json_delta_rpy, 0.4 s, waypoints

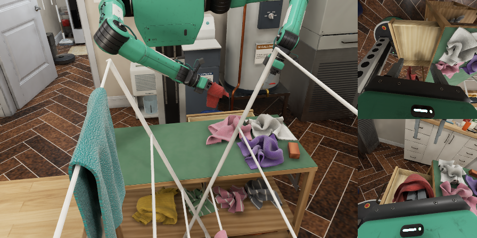R 317 205 930, 3 87 -50, 91 18 37, 3. L 325 409 964, 1 -41 -91, 99 -12 7, 74. Base. Camera 1498 -81 1531, -85 7 -53, 10 99 -4

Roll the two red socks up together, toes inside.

{"right": {"position": {"x": -3.4, "y": 49.4, "z": -51.3}, "rotation": {"roll": -4.8, "pitch": 5.1, "yaw": -2.6}, "grip": 0.00}, "left": {"position": {"x": -18.9, "y": 22.2, "z": -35.6}, "rotation": {"roll": 3.9, "pitch": 3.2, "yaw": 6.3}}}
